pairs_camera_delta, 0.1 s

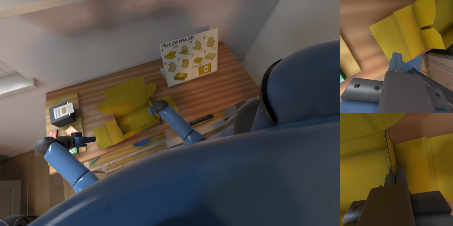R -112 -23 960, -30 5 95, 87 -40 29, 6. L -436 149 802, 37 5 93, 93 -1 -37, 0. Base. Camera 892, 0 -41 -91

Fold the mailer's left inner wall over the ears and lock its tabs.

R: position x=+1 y=+0 z=+1 rotation rx=-1.5 ry=-2.7 rz=+1.2 grip=-6 | L: position x=-27 y=+25 z=+9 rotation rx=-0.5 ry=+0.1 rz=-19.2 | base forward=+0 left=+0 turn_left=+0.0
